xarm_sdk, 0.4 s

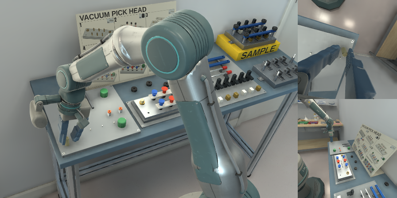R 496 239 34, 1 19 -98, 6 98 19, 22. Camera -151 403 824, 60 -44 -67, -51 -86 11
arm.set_servo_cartesian([496.3, 239.0, 34.3, 169.1, 0.1, 176.6])
arm.set_gripper_position(211)

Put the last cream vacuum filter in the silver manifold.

arm.set_servo_cartesian([496.7, 239.3, 34.5, 169.2, 0.0, 176.6])
arm.set_gripper_position(88)
